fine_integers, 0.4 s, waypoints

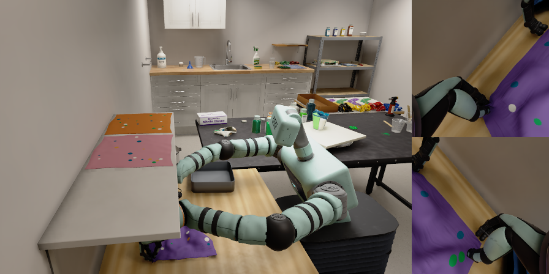R 769 47 793, -3 0 -100, 100 7 -3, 28, tips 13 19 104, 18 59 105, 3 59 105. L 771 248 793, 3 0 -100, -100 5 -3, 0, tips 13 -31 104, 19 -42 105, 2 -41 105. Base. Camera 673 964 1504, -11 -92 -38, -99 11 0
76941,4702,79252,-21261,-22774,317,2771,1286,1894,10450,1773,5930,10494,321,5922,10502,77087,24831,79275,-21472,22600,-381,0,1258,-3102,10408,1889,-4216,10548,224,-4103,10548,0,0,0

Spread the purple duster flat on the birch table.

76675,4664,79070,-21261,-22774,317,1770,1288,2495,10450,1773,5529,10493,323,5420,10500,77098,24864,78984,-21472,22600,-381,0,1465,-5120,9548,1560,-2645,9764,393,-3342,10116,0,0,0
